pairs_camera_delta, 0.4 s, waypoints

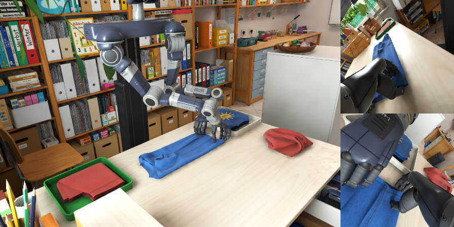R 266 141 1446, -1 94 34, 75 -22 62, 41, tips 15 19 124, 21 75 126, 4 74 125, -13 75 121, -27 77 109. L 180 105 1542, -2 94 33, 75 -20 63, 40, tips 15 -19 124, 21 -75 126, 4 -74 125, -12 -75 122, -27 -77 109. Base. Camera 717, -5 -92 -38

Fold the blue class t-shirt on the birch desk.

R: position x=+0 y=+9 z=+4 rotation rx=+0.0 ry=+0.0 rz=-0.3 grip=+1 thumb thumb_x=+0 thumb_y=+0 thumb_z=+0 index index_x=+0 index_y=+0 index_z=-1 middle middle_x=+0 middle_y=+0 middle_z=+0 ring ring_x=+0 ring_y=+0 ring_z=+0 little little_x=+0 little_y=+0 little_z=+0 | L: position x=-1 y=+9 z=+3 grip=-1 thumb thumb_x=+0 thumb_y=+1 thumb_z=+0 index index_x=+0 index_y=+0 index_z=+0 middle middle_x=+0 middle_y=+0 middle_z=+0 ring ring_x=+0 ring_y=+0 ring_z=+0 little little_x=+0 little_y=+0 little_z=+0 | base forward=+0 left=+0 turn_left=+0.0
